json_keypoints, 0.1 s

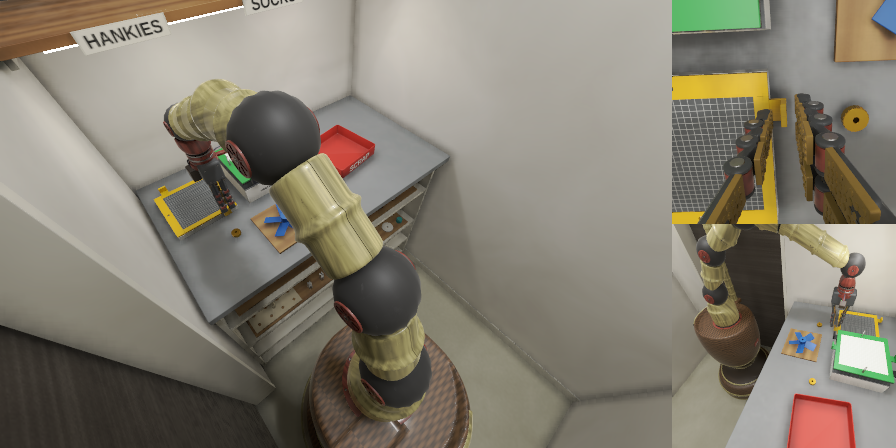R 681 40 871, 1 0 -100, -100 -1 -1, 20. Base. Camera 35 144 1512, 45 -39 -80, -65 -76 0
{"arm": {"points": [679.8, 40.3, 990.5, 700.6, 40.1, 870.7, 660.6, 39.8, 870.4]}, "base": [0.0, 0.0, 0.000]}

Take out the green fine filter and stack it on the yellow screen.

{"arm": {"points": [678.8, 17.5, 1036.7, 699.5, 17.3, 916.8, 659.5, 17.0, 916.6]}, "base": [-0.2, 0.0, 0.000]}
